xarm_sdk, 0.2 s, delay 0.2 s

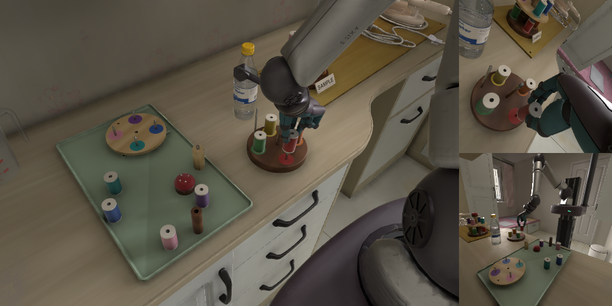R 425 -208 105, 0 0 -100, 26 -97 0, 19, tips 15 29 124, 24 61 125, 6 65 125, -10 43 56, -22 42 51. Base. Camera 80 247 613, 54 -43 -72, -61 -79 2
arm.set_servo_cartesian([425.3, -207.9, 105.3, -179.9, 0.1, 15.2])
arm.set_gripper_position(169)
arm.move_thumb(15.1, 29.1, 123.9)
arm.move_index(24.3, 61.4, 125.3)
arm.move_middle(6.2, 65.0, 124.9)
arm.move_ring(-9.9, 43.1, 55.8)
arm.move_little(-21.9, 42.0, 50.8)
base.move(0.0, 0.0, 0.0)

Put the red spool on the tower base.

arm.set_servo_cartesian([424.4, -208.4, 103.1, -180.0, 0.1, 15.1])
arm.set_gripper_position(39)
arm.move_thumb(16.7, 44.8, 119.7)
arm.move_index(22.7, 53.1, 122.6)
arm.move_middle(5.9, 57.2, 121.9)
arm.move_ring(-10.2, 42.5, 56.1)
arm.move_little(-21.4, 41.6, 51.1)
base.move(-0.2, 0.0, 0.0)
